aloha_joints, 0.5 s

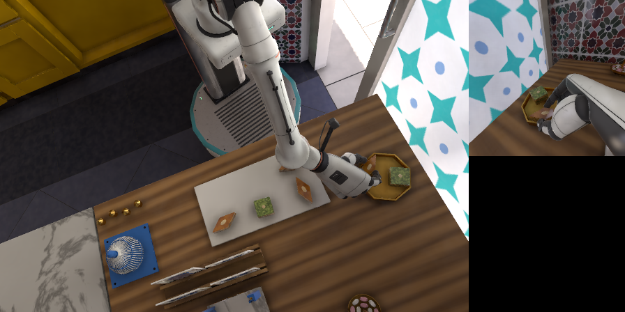R joints 12 52 96 -70 -47 109, 735 72 39, -1 66 -75, 100 1 -1, 15, tips 22 42 176, 21 93 178, 9 62 98, -14 58 87, -31 56 79. Torso joints 575. Base. Camera 831 -281 1011, -37 4 -93, 55 81 -18
[0.206, 0.910, 1.673, -1.229, -0.814, 1.902, 0.11, 0.022, 0.042, 0.176, 0.021, 0.093, 0.178, 0.009, 0.062, 0.098, -0.014, 0.058, 0.087, -0.031, 0.056, 0.079, 0.575, 0.000, 0.000, 0.000]

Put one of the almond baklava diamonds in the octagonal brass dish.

[0.211, 0.908, 1.677, -1.229, -0.816, 1.899, 0.12, 0.022, 0.041, 0.176, 0.021, 0.094, 0.178, 0.009, 0.062, 0.097, -0.014, 0.058, 0.086, -0.030, 0.056, 0.079, 0.575, 0.000, 0.000, 0.000]
